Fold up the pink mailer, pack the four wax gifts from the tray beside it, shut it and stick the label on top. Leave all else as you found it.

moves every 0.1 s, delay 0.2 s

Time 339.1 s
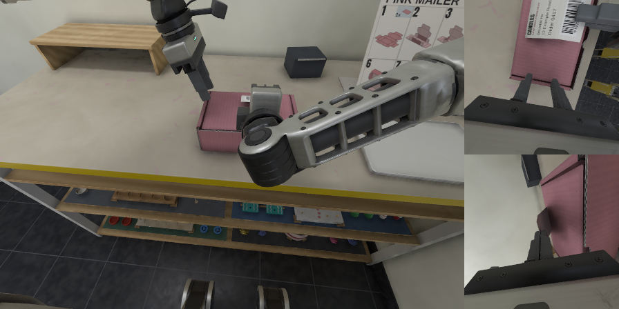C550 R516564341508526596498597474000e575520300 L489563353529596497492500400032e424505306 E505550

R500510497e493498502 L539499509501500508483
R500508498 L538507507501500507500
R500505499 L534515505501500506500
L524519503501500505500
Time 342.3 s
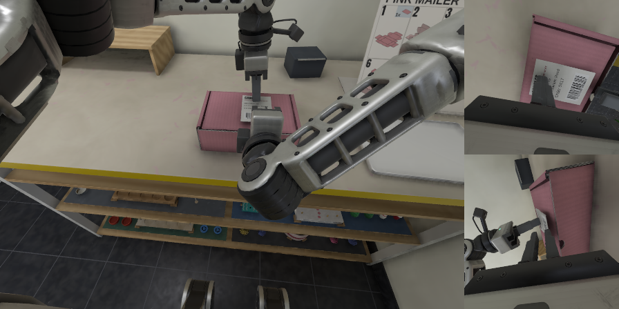C550 R515567331508530595498595470014e568512300 L516573358511599500492500400000e458511310 E505550

R500501501
R502500500499500500510e501495499 L500505500
R511493495493498501500e515476490 L499498498
R523486491486497501514e537463479 L499491494
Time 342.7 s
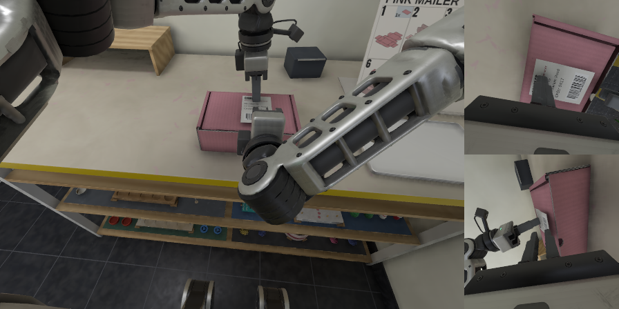C550 R516567330508531595498595469020e568510300 L516573358511599500492500400000e458511310 E505550

R530484491482498501500 L499490482
R533485495482498501511 L499495472
R536485498482499501500 L499503479
R538485500482500501513 L500508491
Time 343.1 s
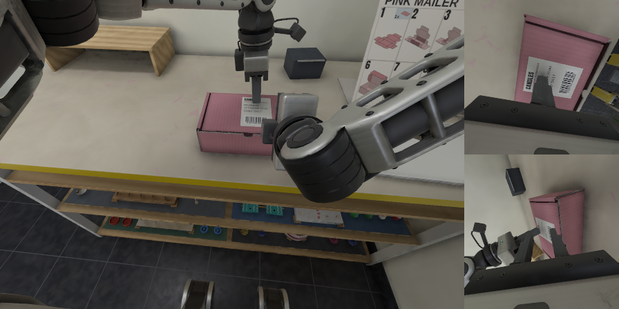C550 R526562327505550587498587450044e581500292 L516572353511599499492500400000e454508310 E505550

R539487501482501501500 L500510498
R539488501482502501515 L500509500
R538488501482502501500e527502465 L500505500
R537489502483502501507
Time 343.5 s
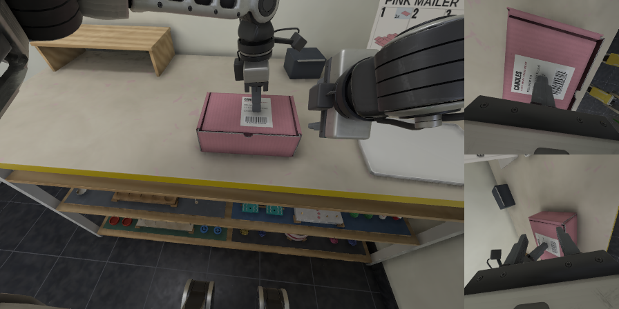C550 R544555327504573568496568427073e609497269 L515575349511599500492500400000e450507310 E505550

R531492502486502500500
R523494502490501500500
R512497501494501500500
hold
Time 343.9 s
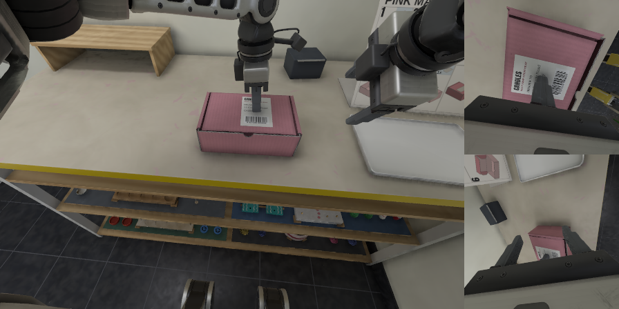C550 R558551327504586551493552415080e615498260 L515574349511599500492500400000e451507310 E505550

hold
hold
hold
hold
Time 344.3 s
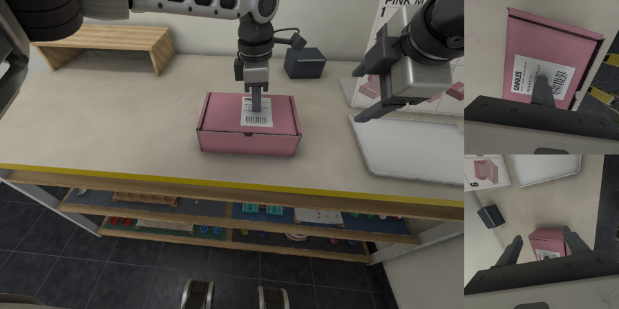C550 R559551327504587550493550414080e615498260 L515574349511599500492500400000e451507310 E505550

R501501502
hold
hold
hold
L499497498
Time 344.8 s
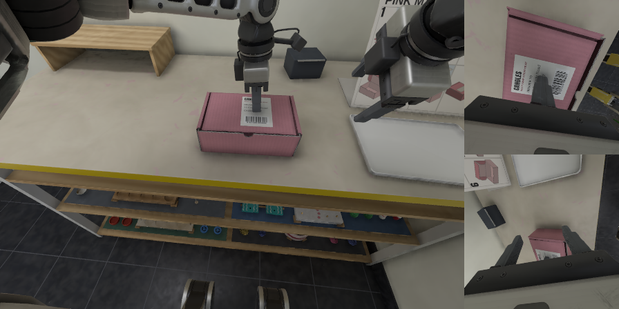C550 R559551328504587550493550414080e615498260 L515574349511599500492500400000e451507310 E505550

L498490493
L498488482
L498493473e488484494
L499503479
L499511490
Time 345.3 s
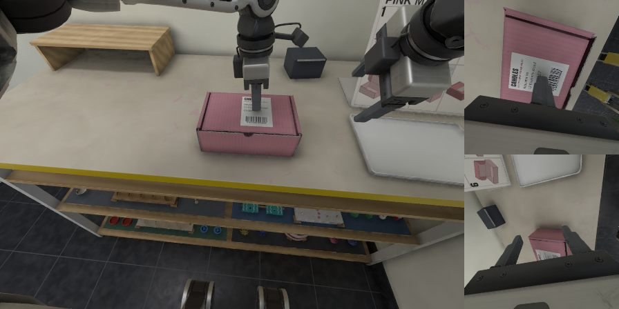C550 R559551328504587550493550414080e615499260 L515571343511599499492500400000e447502308 E505550

L500513497
L500511499
L500506499
hold
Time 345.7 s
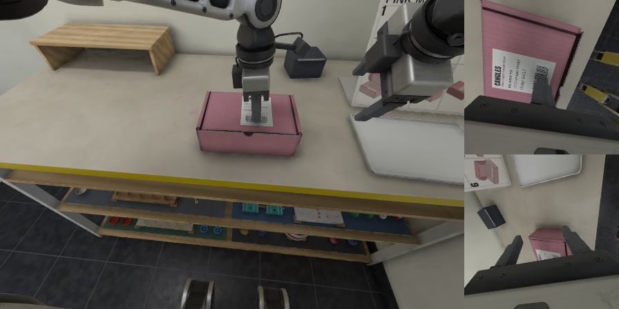C550 R559550328504587550493550414080e615498259 L514574339511599499492500400000e446502308 E505550

hold
L497488499499500501514
L492470498499500500531
L484461499e482480491
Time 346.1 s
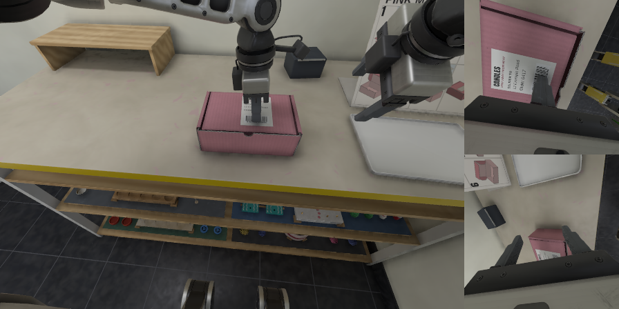C550 R559550328504587550493550414080e615498259 L514573339510600499492500400003e445502308 E505550

L479467499500500498500
L485481500
hold
L500499500
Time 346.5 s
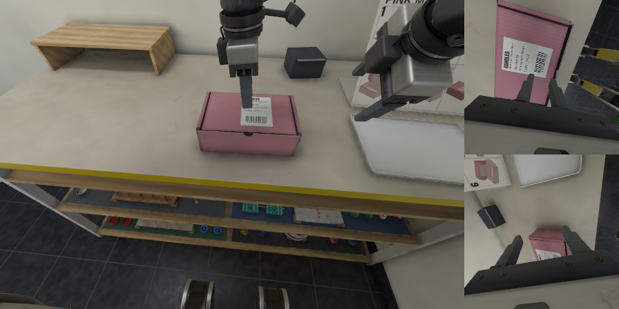C550 R559550328504587550493550414080e616498260 L507559339512599499493500400031e438496305 E505550

hold
L497499500500500500516
L485493500500500498500
L471486499500500497522
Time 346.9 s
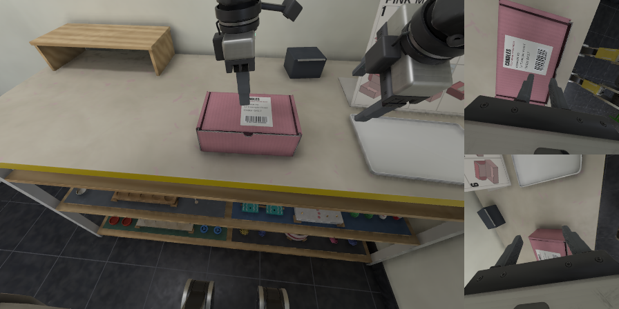C550 R559550328504587550493550414080e615498259 L507559339512599499492500400040e437496305 E505550

L463484498500500496500e462494488
L461486497499500497510
L461489496499500497500
L461491495500500498511
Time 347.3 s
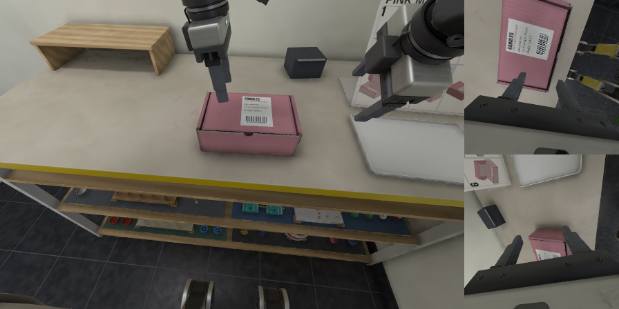C550 R559550328504587550493550414080e615498259 L494554338517599499492501400071e426494302 E505550

L459493494500500499500e465502482
L458494494499500499511
L457495494
L459496494500500500506e471506480
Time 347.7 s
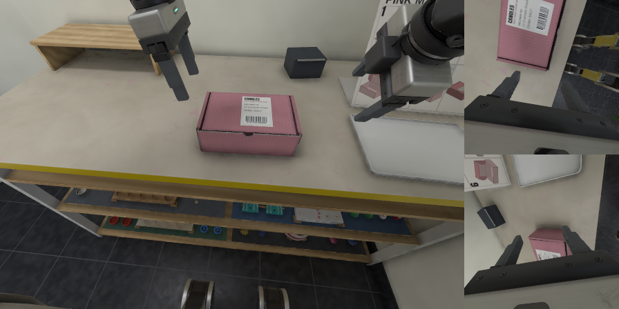C550 R559551328504587550493550414080e615498260 L474550336520598499493500400094e406496293 E505550

L467497494
L477498495500500500500
L488500497
hold
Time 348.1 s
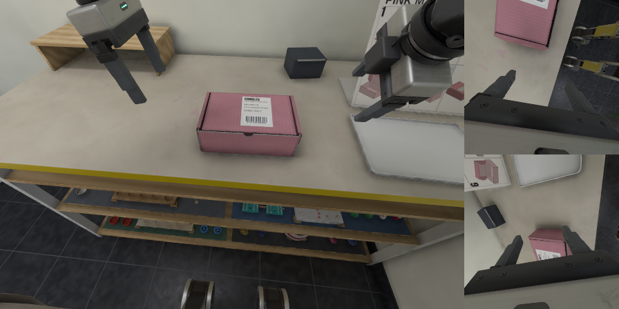C550 R559551328504587550493550414080e615498260 L460548333521598499492500400100e395499286 E505550

L500500500
hold
hold
hold
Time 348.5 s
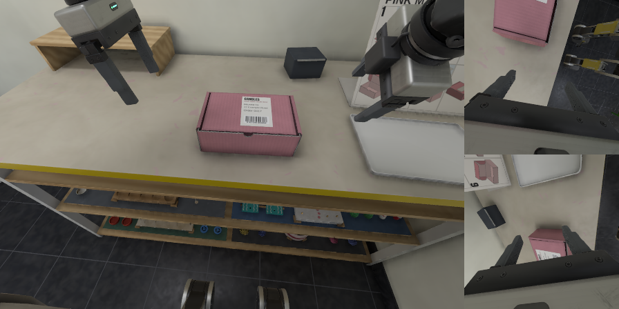C550 R559551328504587550493550414080e615498259 L459548333521598499492500400100e394499285 E505550

hold
hold
hold
hold
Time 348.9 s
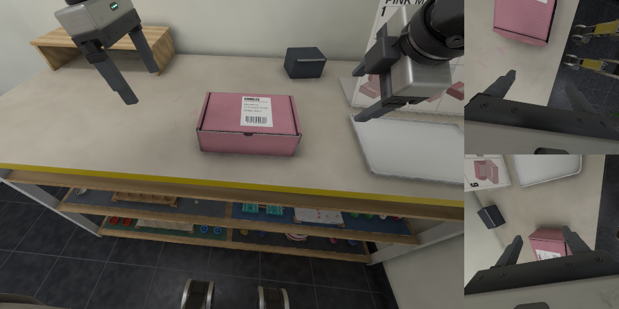C550 R559551328504587550493550414080e615498260 L459548333521598499493500400100e394499285 E505550

hold
hold
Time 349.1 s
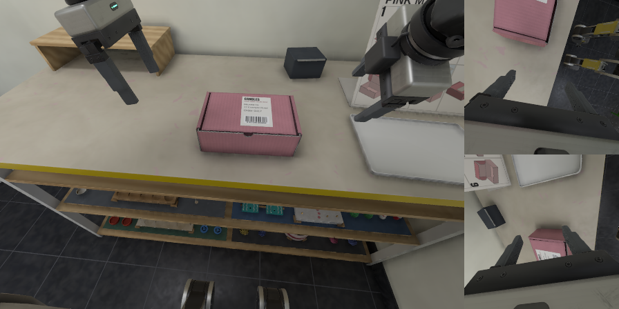C550 R559551328504587550493550414080e615498260 L459548333521598499493500400100e394499285 E505550

hold
hold
hold
hold
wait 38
done
